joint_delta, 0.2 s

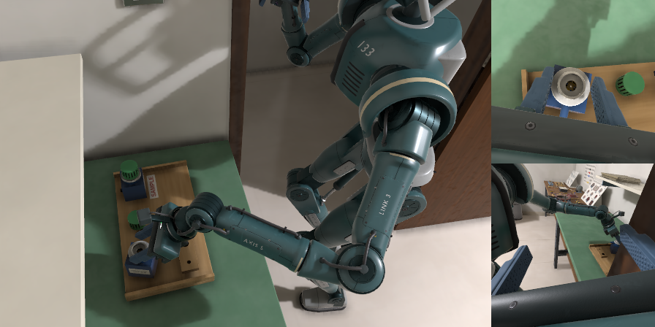R joints 27 23 17 134 -62 90 -37, 291 -131 382, -3 100 -7, 93 5 35, 110. L joints 31 58 -30 95 46 -56 -156, 587 404 103, 70 1 -71, 0 -100 -1, 47. Torso joints 385. Base. Camera 378 843 918, -1 -65 -76, -100 -4 5

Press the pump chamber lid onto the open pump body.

L500499499498500501499500
